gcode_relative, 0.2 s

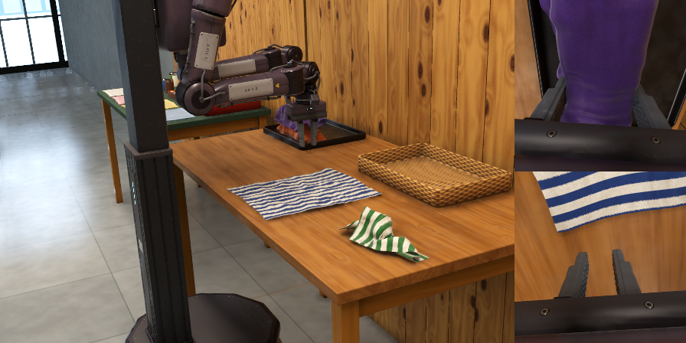R 339 -168 97, 0 0 -100, -100 9 0, 27. L 501 201 104, 15 0 -99, 99 0 15, 66. Base. Camera -471 -1786 588, 35 89 -30, 92 -39 -6

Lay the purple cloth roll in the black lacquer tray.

T1 G91 G1 X0.4 Y0.0 Z-0.2
T2 G91 G1 X35.0 Y5.7 Z-2.3 A-0.3 B-1.9 C0.0 S64.0
